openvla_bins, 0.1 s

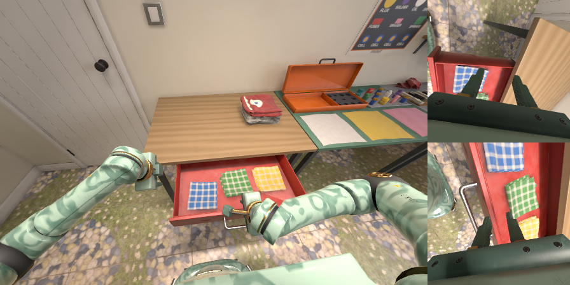R 111 236 518, -7 30 95, -12 -95 29, 29. L -207 122 534, 2 32 95, -14 -94 32, 56. Base. Head -8 48. Camera 1346, 0 -67 -74

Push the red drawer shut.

131 136 126 132 128 128 68 123 128 125 131 128 128 129 128 128 128 128 128
